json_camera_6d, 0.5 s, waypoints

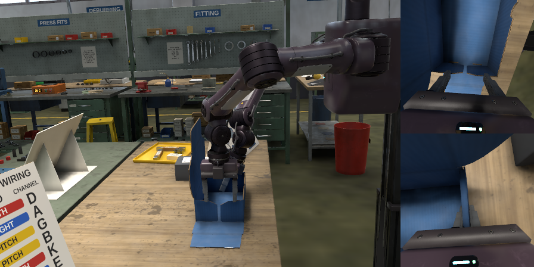R 87 206 1546, -35 90 26, 13 -23 97, 10. L 64 202 1275, 5 97 23, 99 -2 -14, 79. Base. Camera 575, -5 -97 -23
{"right": {"position": [0.087, 0.206, 1.546], "rotation": [-0.928, -0.372, 0.035, 0.128, -0.228, 0.965], "gripper": 0.010}, "left": {"position": [0.064, 0.202, 1.275], "rotation": [0.128, -0.237, 0.963, 0.990, -0.019, -0.136], "gripper": 0.079}, "base": [0.000, 0.000, 0.000]}

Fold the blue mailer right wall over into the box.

{"right": {"position": [0.088, 0.223, 1.551], "rotation": [-0.921, -0.389, 0.026, 0.122, -0.225, 0.967], "gripper": 0.009}, "left": {"position": [0.066, 0.214, 1.274], "rotation": [0.127, -0.230, 0.965, 0.990, -0.023, -0.136], "gripper": 0.080}, "base": [0.000, 0.000, 0.000]}
